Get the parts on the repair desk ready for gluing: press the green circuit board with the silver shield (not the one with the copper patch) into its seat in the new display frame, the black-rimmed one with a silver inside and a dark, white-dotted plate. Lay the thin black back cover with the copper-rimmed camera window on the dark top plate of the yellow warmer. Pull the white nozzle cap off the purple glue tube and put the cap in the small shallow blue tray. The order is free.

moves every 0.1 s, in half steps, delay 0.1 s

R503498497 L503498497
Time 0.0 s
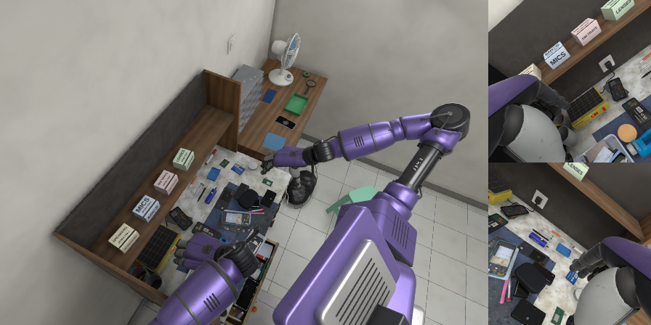C556 R567822447500600499410500543168t526482716i537682718m507683719r478684713l451681680e704683425 L479795332500600500591500458168t526518716i537318718m507317719r478316713l451319680e440715221

R503494500 L503494500e493518492
R503486500e476506531 L503486500e490532495
R503476500e476494531 L503474500e490536495
R504464499e475482529 L503464497e492528497
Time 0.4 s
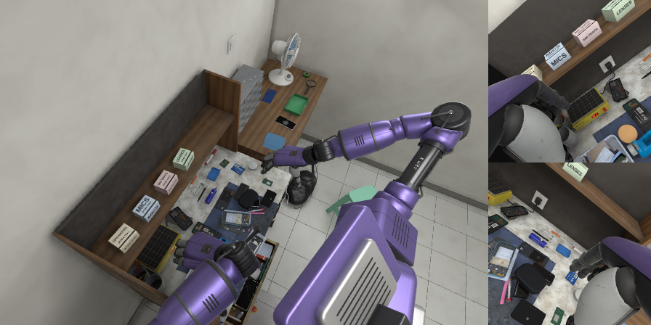C556 R567820447500600499410500543168t526482716i537682718m507683719r478684713l451681680e704682425 L479793332500600500591500458168t526518716i537318718m507317719r478316713l451319680e439717221

R504452499e475472527 L503454497e493520498
R504446499e477466525 L504448499e496514498
R503454497e475472529 L506454498e496506498
R503464497e476482534 L504462499e497500497
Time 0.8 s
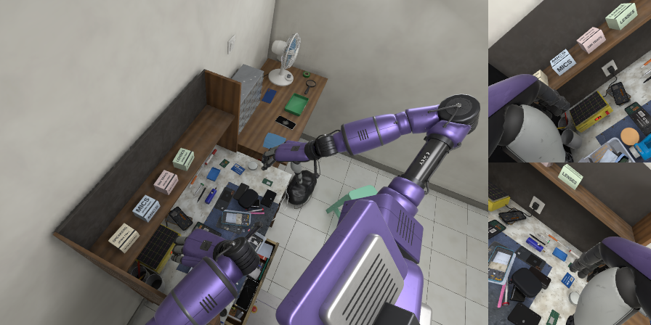C556 R567810447500600500410500543168t526482716i537682718m507683719r478684713l451681680e704672424 L479783332500600500591500458168t526518716i537318718m507317719r478316713l451319680e439719222

R504464499e476484534 L504464499e496498495
R503458500e476478531 L506460500e499496496
R504460499e476482534 L504462499e499494496
R504462499e475482535 L503462497e498494494
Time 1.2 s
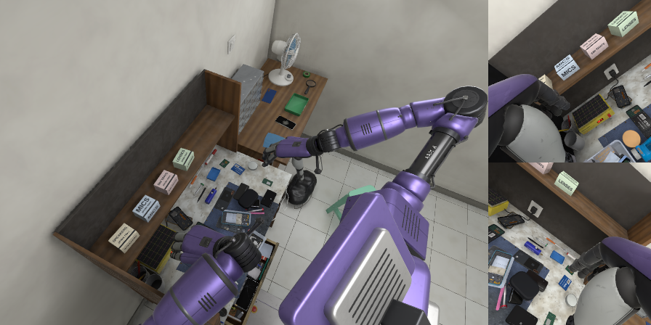C556 R567802447500600499410500543168t526482716i537682718m507683719r478684713l451681680e704663424 L479775332500600500591500458168t526518716i537318718m507317719r478316713l451319680e439717223

R503460500e476480534 L503458500e498494494
R503460500e475480532 L504460499e498494494
R504462499e476482534 L504462499e498494494
R504462499e476482534 L504462499e499494493
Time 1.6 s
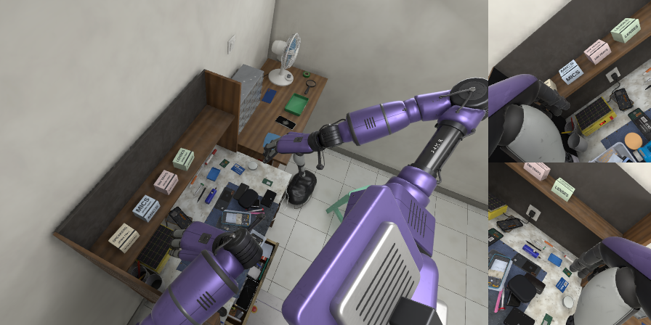C556 R567794447500600499410500543168t526482716i537682718m507683719r478684713l451681680e704655424 L479767332500600500591500458168t526518716i537318718m507317719r478316713l451319680e439714224

R504460499e476482534 L504460499e499494493
R504458499e475480535 L504460499e500496494
R504456499e475478535 L504458499e500496494
R502454499e473476534 L503454497e502498496
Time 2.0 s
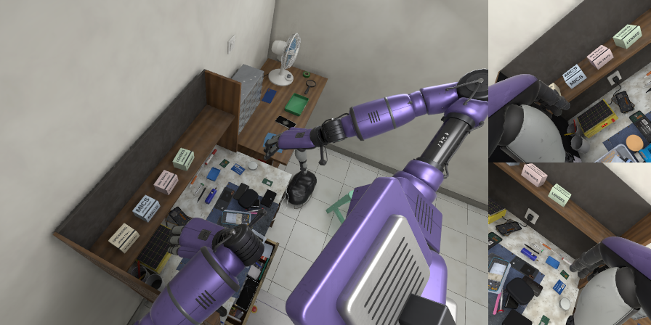C556 R567785447500600499410500543168t526482716i537682718m507683719r478684713l451681680e704646424 L479758332500600500591500458168t526518716i537318718m507317719r478316713l451319680e440711225

R503460497e472480535 L504460499e503504497
R504470499e473488539 L504468499e503502495
R506480500e476500542 L504480499e499496490
Re474512541
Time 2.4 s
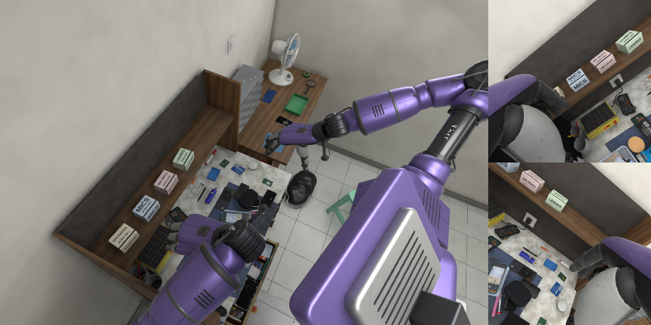C556 R567778447500600500410500543168t526482716i537682718m507683719r478684713l451681680e703637424 L479751332500600500591500458168t526518716i537318718m507317719r478316713l451319680e441710226

R504498499
hold
hold
hold
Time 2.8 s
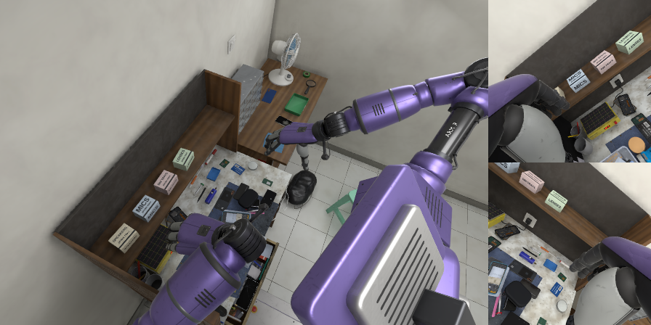C556 R567777447500600499410500543168t526482716i537682718m507683719r478684713l451681680e703636425 L479751332500600500591500458168t526518716i537318718m507317719r478316713l451319680e441709226

hold
Ri498500500m500488500r500497500
Ri495500500m500455491r500466500l501486507
Ri492500499m501412458r501411475l506438509
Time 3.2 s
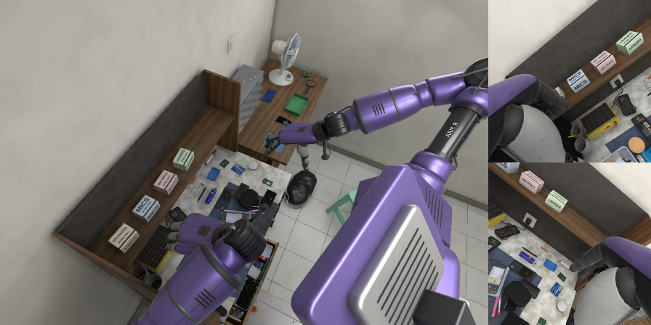C556 R567777447500600499410500543168t526482716i536682718m507676719r478681713l451681680e703636425 L479750332500600500591500458168t526518716i537318718m507317719r478316713l451319680e441709226

Ri492500499m503411421r504394424l512395475
Rm504446431r503430409l511408430
Rm502483462r502477439l506456418
Rm501496488r501498480l500493451
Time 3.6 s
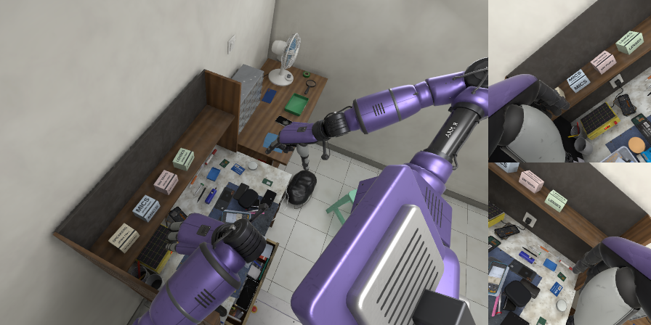C556 R567777447500600500410500543123t526481716i527682717m510578641r481570630l463567637e703636425 L479750332500600500591500458168t526518716i537318718m507317719r478316713l451319680e441709226

Rm501499491r501500496l501501487
Rr501500496l501500497
Rr501500496l501501497
Rt500503501i500490502r500501495
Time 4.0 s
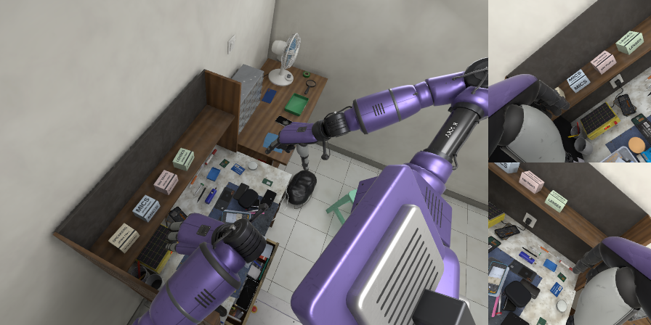C556 R567777447500600499410500543122t526481716i527682717m511576631r483570620l463568607e703636425 L479750332500600500591500458168t526518716i537318718m507317719r478316713l451319680e441709226

R500496497500490497500t500511501i500481502 L503496500504510499500e484488463
R495496497499478493500t500511501i500483501e436486539 L501494502510522499500e471470433
R489510499498470491500t500513500i500487500e435508553 L500492500513530500500e465458411
R488530505498468491500t500512500i500488500e443540568 L500488497516530497500e467468401
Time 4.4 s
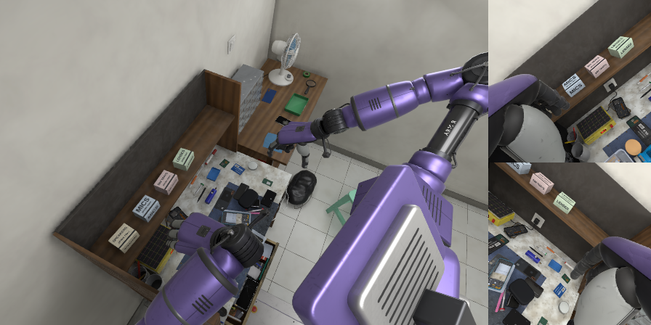C556 R566777447504600499406504533101t527492718i527663719m511576630r483571616l463568605e699632425 L479750333500600503586502448168t526518716i537318718m507317719r478316713l451319680e439705221

R495554512496468493500t500513500i500486500e455576576 L509488498516530494500e474502403
R500564518495470494500t500513500i500487500e465602578 L517488501515532493500e480528409
R500572518495470494500t500512500i500487500 L523488499515532495500e487556418
R496578520495468494500t500512500i500487500 L526484493516532494500e493564422
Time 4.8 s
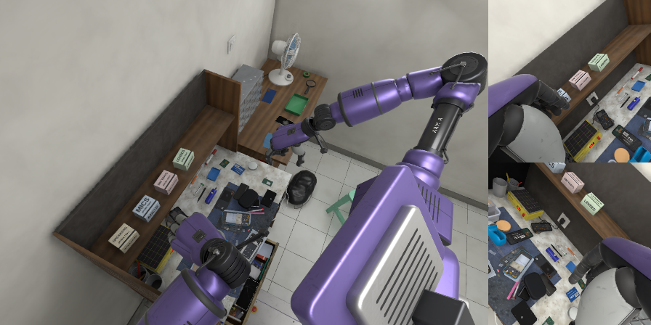C556 R564789450512599497401512509077t527508717i527647719m511576630r483571616l463568605e692640435 L481749333504599512571506429168t526518716i537318718m507317719r478316713l451319680e434701205

R494588521495466494500t500512500i500488500 L531486489517534496500
R496594522493464495500t500511500i500488495 L533486490517534496500
R498598525493464495500t500511500i500489489 L540486492516534497500
R501600528495466497500t500510500i502488481 L546486492516534497500
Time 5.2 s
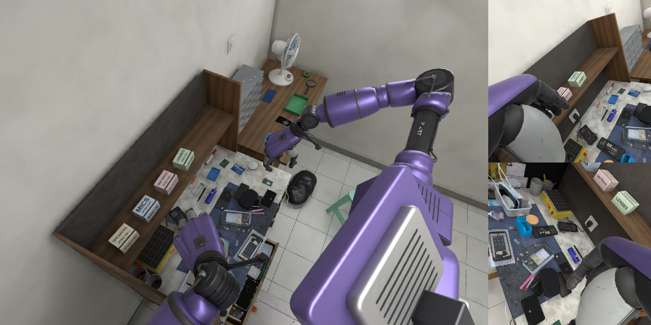C556 R563808454518598495403517481054t526523718i527629716m511576630r483571616l463568605e687664448 L487746332509597520550513415168t526518716i537318718m507317719r478316713l451319680e433709192

R499602527495468497500t500510498i502490484 L549488489518534500500
R498602528493466498500t500510491i501496491 L549490489518534503500
R498604528493466498500t501511485i500498497 L549492492520532504500
R499604533495466497500t501510482 L550496499521530509500
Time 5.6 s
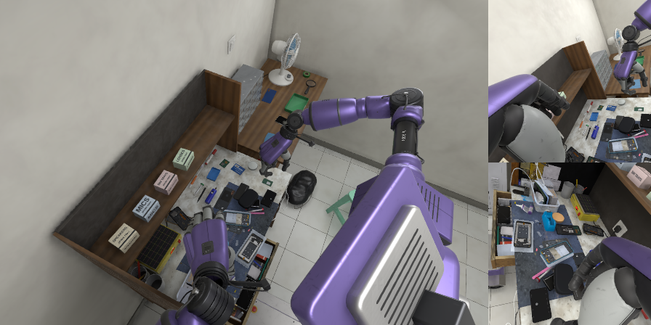C556 R562830460522597492412516454035t527536712i529618698m511576630r483571616l463568605e679693455 L497743331512595528526524407168t526518716i537318718m507317719r478316713l451319680e433715182

R499606533495466497500t500505490 L545502503522528510500
R498602534494466500500t501502493 L544504505523526514500e510542460
R498600534496466501500t501502497 L539506506524522516500e511542464
R498598534497466500500t501503498 L539508506526520517500
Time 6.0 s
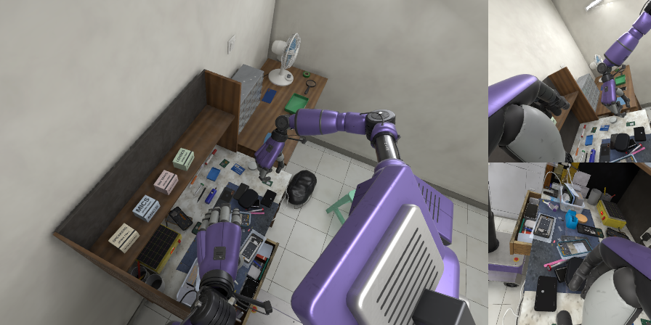C556 R561852468523597489427509432027t528544697i529618698m511576630r483571616l463568605e666723456 L505743333509591541503541409168t526518716i537318718m507317719r478316713l451319680e435722176

R497590537497466500500t500502503i501496499m500500498r500500498l501500498 L536510505523518517500
R497576537499468498500t500499502i500499500m499500500r500499500l501500500 L529508506519514513500
R496562535500470500500t500501499i500499500r500500499 L522506504513510509500
R498542534503472500500i499502501m500500501r500500501l500500501 L514504501508506506500
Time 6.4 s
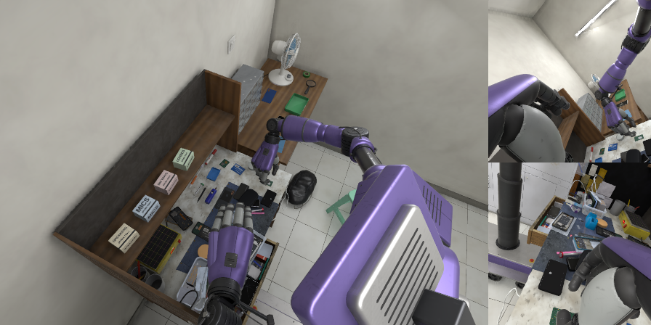C556 R560871475522597486445500416025t528545698i529616697m511576629r483570615l463568604e645747451 L511744336503584553487553416168t526518716i537318718m507317719r478316713l451319680e437731172

R499524530504476499500
R501506520507486496500
hold
R504496502509498495500
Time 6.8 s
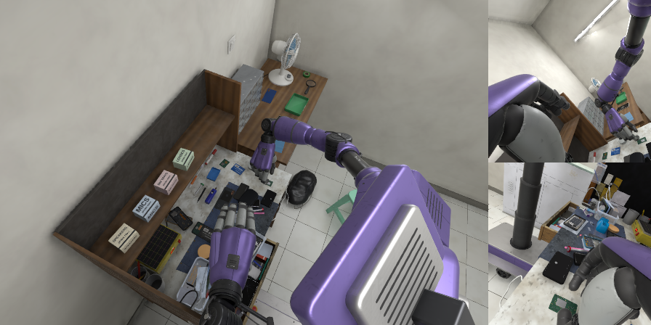C556 R560876480522597486457497410024t529547696i529617698m511576630r483570616l463568605e627754448 L511745336502583556485555418168t526518716i537318718m507317719r478316713l451319680e438734172

R503496500 L506500498
hold
hold
hold
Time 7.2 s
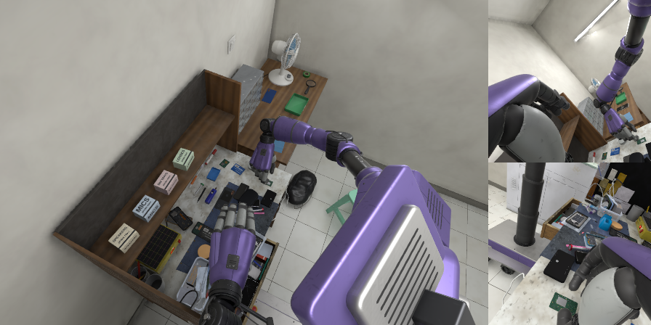C556 R560876480524597489458500409024t529547696i529617698m511576630r483570616l463568605e628753449 L511745336503583556485555418168t526518716i537318718m507317719r478316713l451319680e438734171

L507500499
R506496498 L510500499
R506496498 L509500498
hold
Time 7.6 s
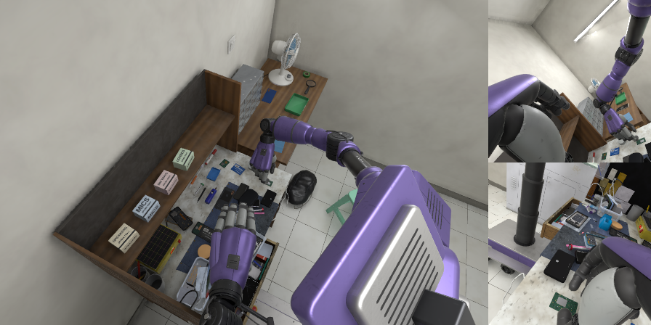C556 R560876480524597489458500409024t529547696i529617698m511576630r483570616l463568605e629753449 L512745336503583556485555418168t526518716i537318718m507317719r478316713l451319680e438734172

hold
hold
R500522487
R494542478500502500500
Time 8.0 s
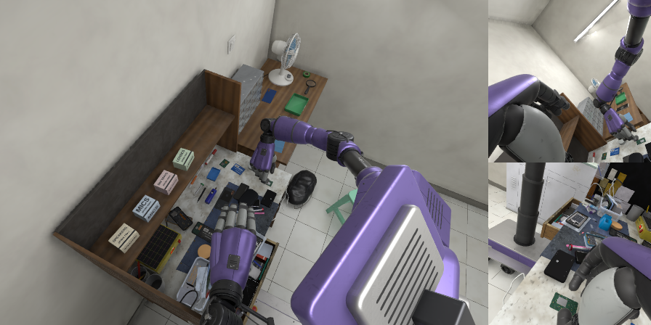C556 R560876480523597489458500409024t529547696i529617698m511576630r483570616l463568605e629753449 L512745336503583556485555418168t526518716i537318718m507317719r478316713l451319680e438734172

R497550476
R497538484
R499530490501500502500
R502524493
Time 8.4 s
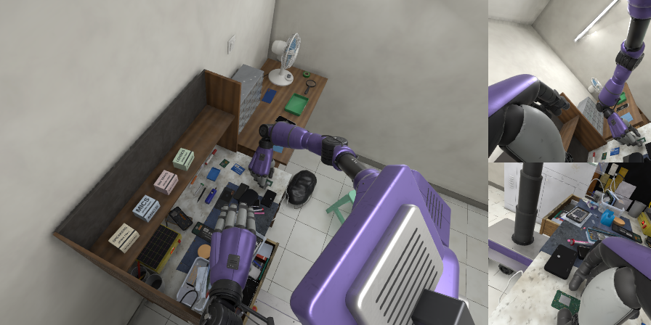C556 R559886477524596488457499410024t529547696i529618698m511576630r483570616l463568605e624758446 L512745336503583555485555418168t526518716i537318718m507317719r478316713l451319680e438734172

R506514495
Rt500499500 L506500500
Rt500501500i501498500m500500498r500500498l501500498
Rt500504500i501495499m500499494r500500495l501501495
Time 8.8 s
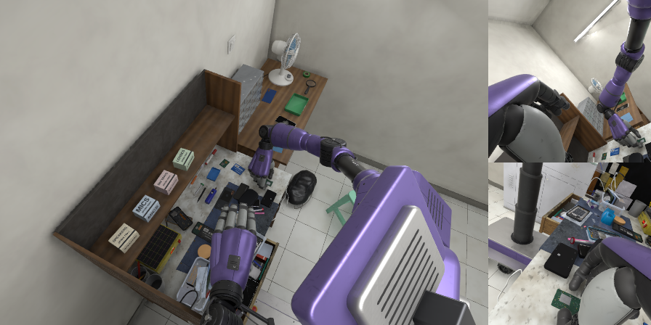C556 R558887477523597488457499410024t529546695i529617697m511576630r483570616l463568605e622759445 L512745335503583556485555418168t526518716i537318718m507317719r478316713l451319680e438734172

Rt500506500i501494499r500500495
Rm500500494r500500495l501501496
R505508493t500505500i500496500m500500494r500501495l501501496
Ri500497500m500500494r500501495l501501496
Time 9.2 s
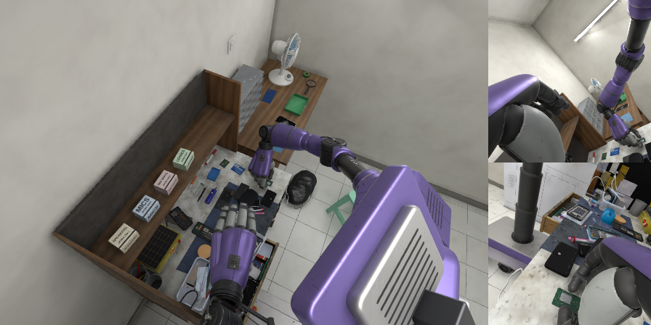C556 R559887477523597489457500410016t530551694i530611696m511576623r483570610l463570599e622759445 L512745336503583556485555418168t526518716i537318718m507317719r478316713l451319680e438734172

Rt499503500i500497500m500500495r500501495l501501496
Rt499504500i500497500m500500495r500501495l500501496
Rm500500495r499501495l500501496
Rt500505500m500501495r499501495l500501496
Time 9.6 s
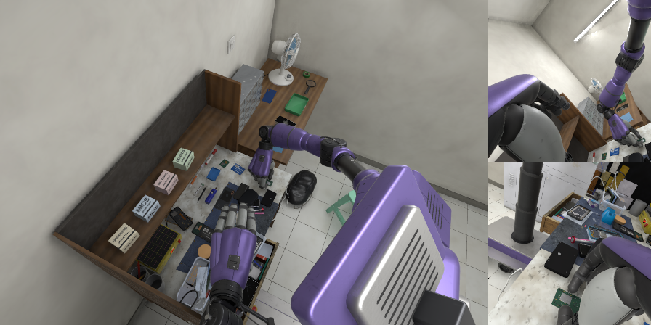C556 R559887477523597489457500410015t530551694i530610696m511576615r483571603l463571594e622759445 L512745336503583556485555418168t526518716i537318718m507317719r478316713l451319680e438734172

R505506496t500504500r499502496l500501496
R505504496m500502497l500501497
R505502496m500502498r500503498
R506500495
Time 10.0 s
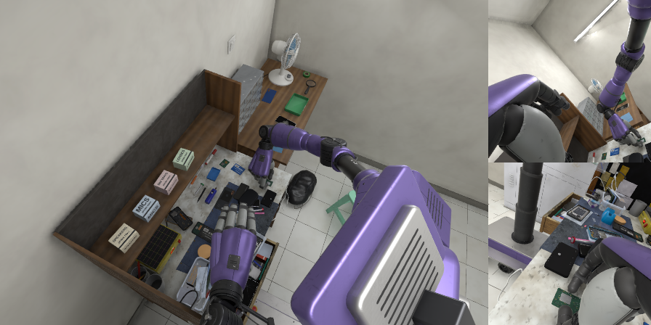C556 R559887477523597489457500410016t530552695i530610697m511577611r482573599l462573589e622759445 L512745336503583556485555418168t526518716i537318718m507317719r478316713l451319680e438734172

R505494496m500501500l501500500
R505490496r499501500l501500501
R503484497m500500502r499501501
R503480497t500502500i500498500m500499504r499500503l501499503
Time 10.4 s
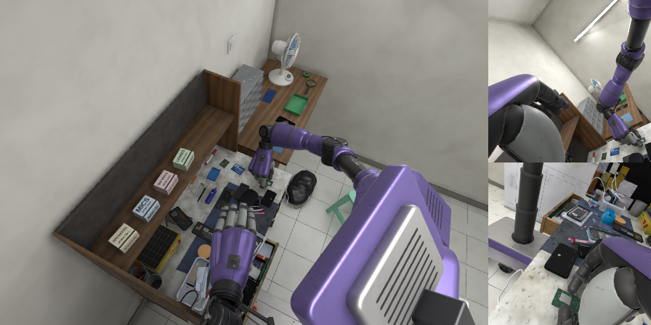C556 R559886477523597489457500410016t530552695i530610697m511579610r482574598l462573589e624759445 L512745336503583556485555418168t526518716i537318718m507317719r478316713l451319680e438734172

R503474497m500499505r500499504l501498504
R504470499m500499505r500498504l501498504
R504466499m500499504r500499503l501499503
R504466499
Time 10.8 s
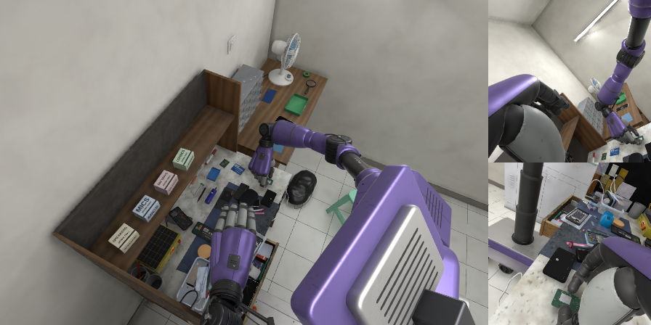C556 R558880477523597489457501410015t530552696i530610698m511577616r482573603l462571594e628756447 L512745336503583556485555418168t526518716i537318718m507317719r478316713l451319680e438734172

R503478497
Rt500503499i501497499
Ri501496499m500500499l501500500
Ri500497499
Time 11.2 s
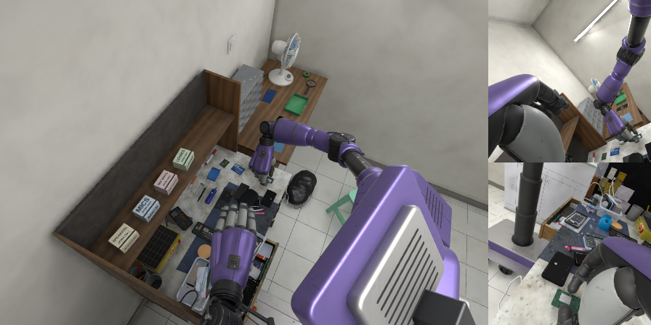C556 R559877477523597489457500410015t530552696i530610698m511577618r482573604l462571595e631754448 L512745336503583556485555418168t526518716i537318718m507317719r478316713l451319680e438734172

Rt500502499m500500501
Rr500500501l501500501
hold
R503498495
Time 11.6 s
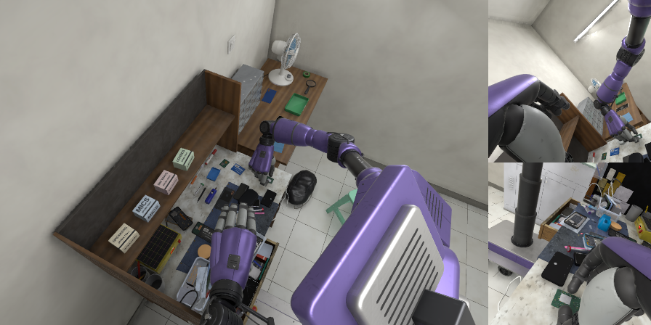C556 R559877477523597488457500410015t530552696i530610698m511577618r482573605l462571595e630754448 L512745336503583556485555418168t526518716i537318718m507317719r478316713l451319680e438734172

hold
hold
hold
R502478477500500503500 L514504501508506506500
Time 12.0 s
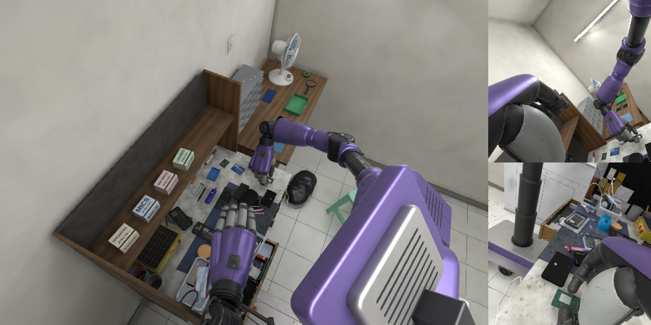C556 R559877477523597489457500410015t530552696i530610698m511577618r482573605l462571595e631754448 L512745336503583556485555418168t526518716i537318718m507317719r478316713l451319680e438734172

R498460454e517486507 L522508504517512514500
R493454437501502504500 L534512502524512522500
R492458430497502505500 L538512499527512525500
R488470428495504507500t500503499 L540514500527510525500
